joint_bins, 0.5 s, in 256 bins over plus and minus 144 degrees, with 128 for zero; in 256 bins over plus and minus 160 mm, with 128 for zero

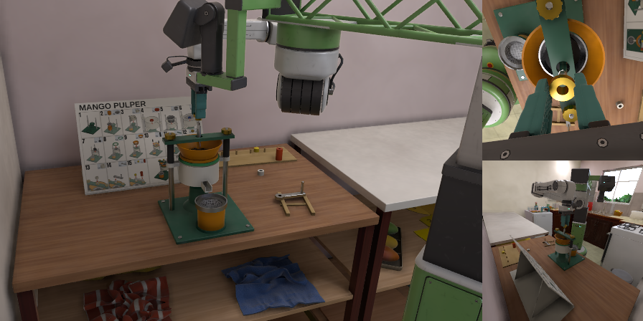R joints 64 101 -81 123 -76 91 1, 666 -9 313, 0 1 -100, 86 -52 0, 29. Torso joints 405. Base. Camera -175 910 703, 55 -74 -40, -79 -61 4

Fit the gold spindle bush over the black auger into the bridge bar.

128 127 127 128 127 127 128 2 128 128 128 128
